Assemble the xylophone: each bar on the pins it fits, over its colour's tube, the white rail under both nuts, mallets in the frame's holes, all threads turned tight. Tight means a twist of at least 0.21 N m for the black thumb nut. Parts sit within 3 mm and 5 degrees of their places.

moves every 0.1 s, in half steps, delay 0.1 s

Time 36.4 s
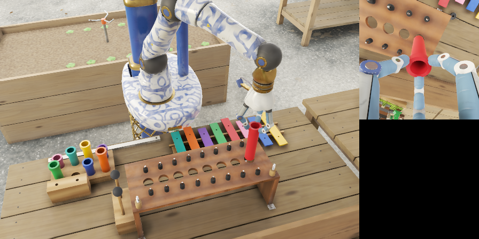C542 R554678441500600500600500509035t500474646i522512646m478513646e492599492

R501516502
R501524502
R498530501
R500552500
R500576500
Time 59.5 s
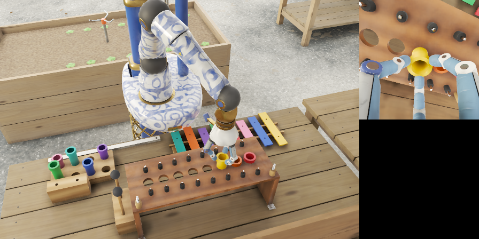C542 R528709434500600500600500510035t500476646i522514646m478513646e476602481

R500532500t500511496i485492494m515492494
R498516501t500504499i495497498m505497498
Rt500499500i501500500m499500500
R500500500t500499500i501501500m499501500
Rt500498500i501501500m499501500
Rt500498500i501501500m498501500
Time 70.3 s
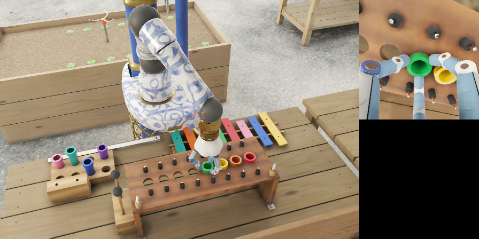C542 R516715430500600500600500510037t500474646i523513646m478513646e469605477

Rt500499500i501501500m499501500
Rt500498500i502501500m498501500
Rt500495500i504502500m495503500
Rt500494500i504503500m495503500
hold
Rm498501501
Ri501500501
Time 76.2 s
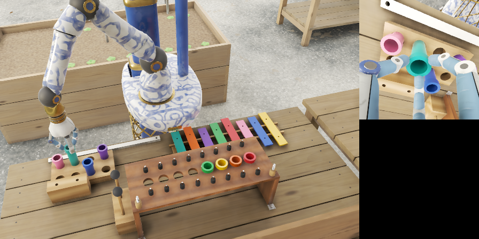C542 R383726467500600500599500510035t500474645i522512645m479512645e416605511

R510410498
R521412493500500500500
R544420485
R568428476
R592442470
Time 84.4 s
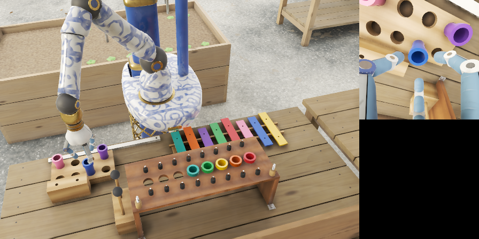C542 R402726455500600500599500514056t500464647i531518647m469518647e419604508

R500536496t500503500i497498500m503499500
R500544496t500509500i492496500m508496500
R500538500t500502499i497499499m503499499
R500522500t500508498i490494497m510494497
Rt500504500i497498500m503498500
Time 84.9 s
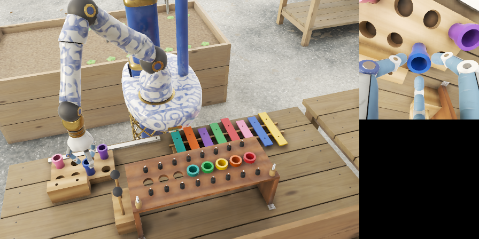C542 R402734454500600500599500514045t500470647i526515647m474515647e416608504

Rt500503501i497498501m503498501
Rt500501500i498499500m502499500
Rt500507497i489493495m511494495
Rt500514493i481489490m518489490
R500498500t500516493i480489489m519489489
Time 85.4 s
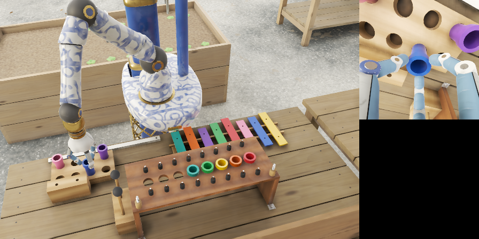C542 R402735454500600500599500514038t500472646i523513646m477513646e415608503

R500480500t500515494i481490490m518489491
R500456500
R501434502
R502418499
R505412498
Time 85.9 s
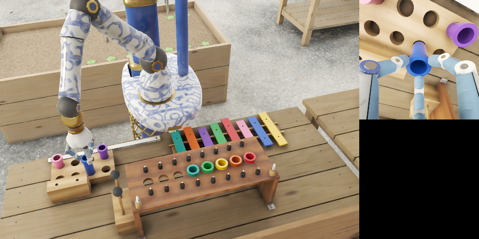C542 R402727454499600500599500514035t500473645i522513645m478513645e419604507

R513412494
R530414489e548468529
R549416483
R573424477
R589430469
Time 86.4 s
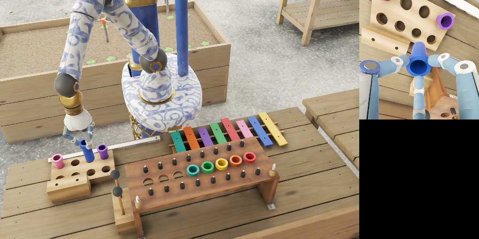C542 R408704452499600500599501514035t500473645i522513645m478513645e432595515

R597436466
R598438465499498498500
R601444466
R605452465
R609466460
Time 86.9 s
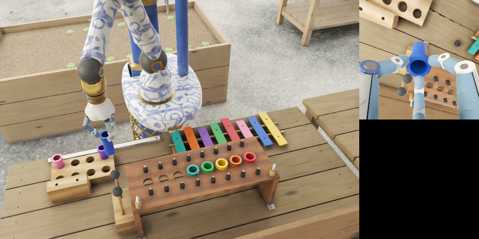C542 R433687444499600500599501515035t500473645i522513645m478513645e449589516

R611478460
R614486461
R614488461
R614488461499498498500e488516448
R614490461
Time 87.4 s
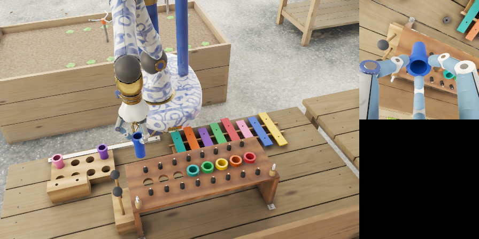C542 R462681434499600500599501515035t500473645i522513645m478513645e452590509

R610496462
R600508464
R574534474
R544558485
R519560494499498498500
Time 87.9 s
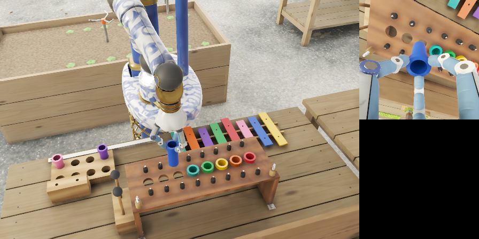C542 R488683424499600500599501515035t500473645i522513645m478513645e452596493

R504548498
R498524501
R499508503
R500500500
hold
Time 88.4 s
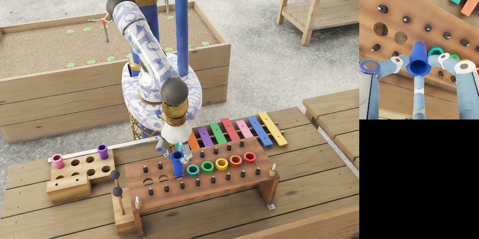C542 R491693424500600500599500516035t500473645i522513645m478513645e451599488

hold
R500506500501500502500
R499514498502500504500
R499520498502500504500
R500522500
R501538502
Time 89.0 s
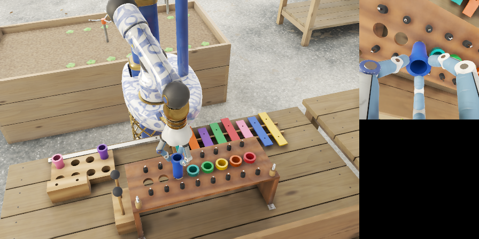C542 R491695423498600501599502516035t500473645i522513645m478513645e452600486

R500558500
R500570500
R500568500
R500552500
R500534500t500511496i486492494m514493494
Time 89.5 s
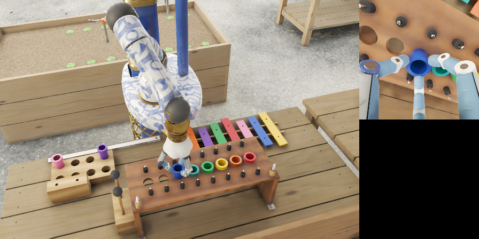C542 R491710423498600501599502516035t500473645i522513645m478513645e452604479

R500518500t500504498i495497498m505497498
Rt500499500i501500500m499500500
Rt500499500i501501500m499500500
Rt500498500i501501500m498501500
Rt500498500i501501500m498501500
Rt500497500i502502500m497502500
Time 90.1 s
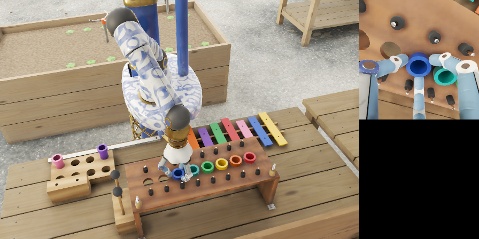C542 R491715423498600501599502516040t500471646i524514646m476514645e452606477

Rt500498500m498501500
Rt500498500i503502500m497502500
Rt500498501i503502501m497502501
Ri503501501
Rm498501501
Rt500499500
Ri501501500
hold
R500496500
R500478500
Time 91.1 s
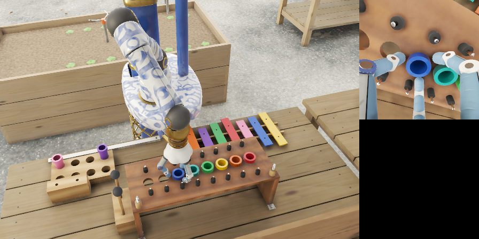C542 R491715423498600501599502516051t500466646i529517646m471517646e452606477

R500456500e493486518
R495434504
R488424507t500498500i502501500m498501500
R465440520
R438468534m498501500
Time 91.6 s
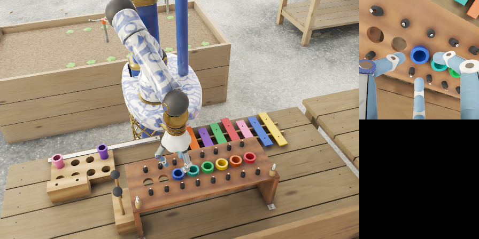C542 R489701424498600500599502516053t500465646i530518646m471517646e451601484

R411492546
R398506556
R392512563
R395514564
R400512562
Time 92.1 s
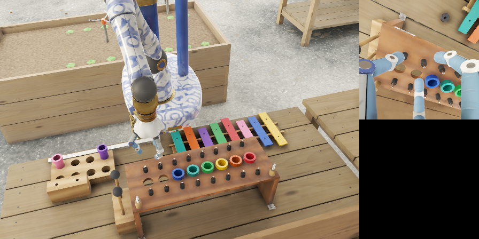C542 R465700438499600500599501516056t500464646i531518647m469518646e447593502

R411510555502500499500
R435508542
R454508529
R456514528e492498517
R446526537500502500500e483502516
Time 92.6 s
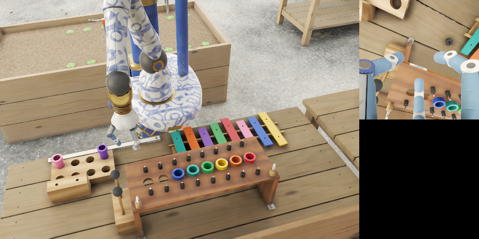C542 R446703450499600500599501516056t500464646i531518647m469518646e448590513

R431544548
R420558557
R416564561
R416564563500500500500
R420562562
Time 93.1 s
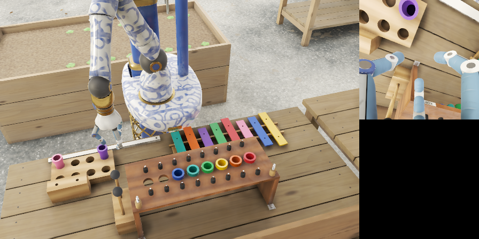C542 R427716463500600500599500515056t500464646i531518647m469518646e439592516

R425558557
R441546546
R461530530
R480514515
hold
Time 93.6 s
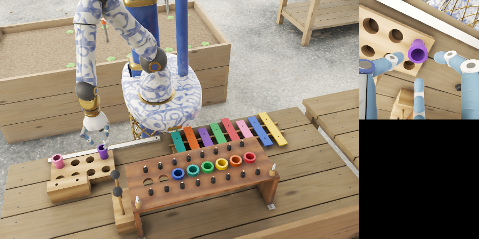C542 R412729475501600500599499515056t500464646i531518647m469518646e426597518

R500500500
hold
R500502500
R501518497
R501536497t500502500i498499500m502499500
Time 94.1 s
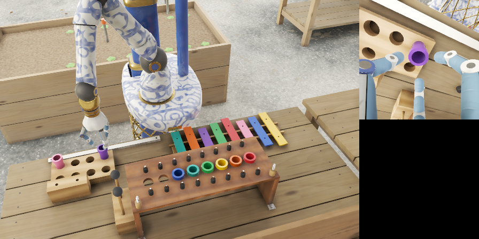C542 R412729476500600500599500515056t500464646i531518647m469518646e425597518

R499542498t500508500i493496500m507496500
R499536498t500504500i498499500m502499500
R500522500t500505499i493496498m507496498
Rt500501500i499499500m501499500
Rt500504500i497498500m503498500
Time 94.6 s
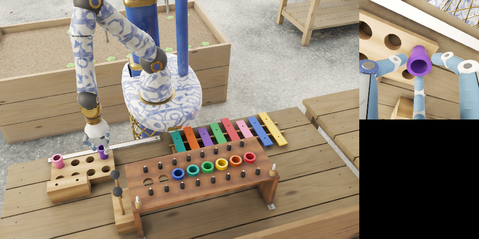C542 R412738475500600500599500515044t500470646i525515646m475515646e420602511

Ri498498501m502499501
Rt500504500i497498500m503498500
Rt500502499
R500496500t500508497i490494496m510494496
R500480500t500513495i483490492m517491492
